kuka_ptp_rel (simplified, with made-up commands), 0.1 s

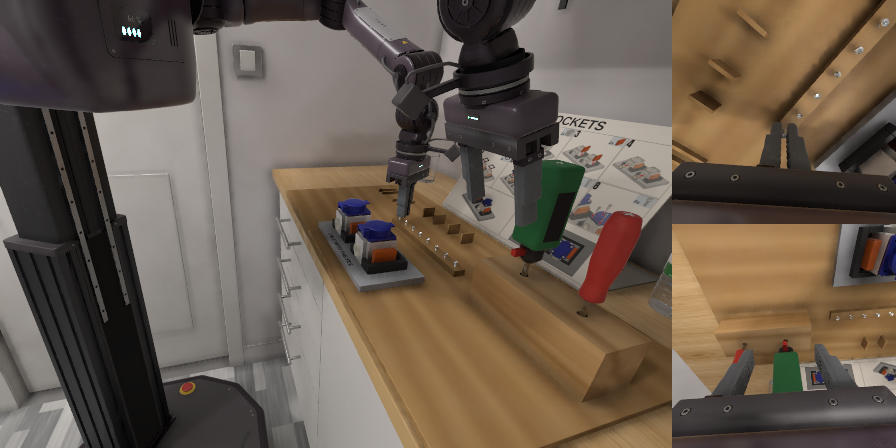R joints 100 25 -101 79 -67 1 115, 628 -77 192, 30 16 -94, -49 87 0, 70. L joints 100 37 -126 86 -60 9 -67, 529 242 46, 0 0 -100, -45 -90 0, 6. Torso joints 837. Base. Camera 512 -476 317, -17 90 -41, 98 21 5

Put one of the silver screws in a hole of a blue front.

L: PTP_REL {A1 1.21, A2 0.13, A3 0.71, A4 1.46, A5 -1.30, A6 0.19, A7 1.02}
L: GRIP(0.0)
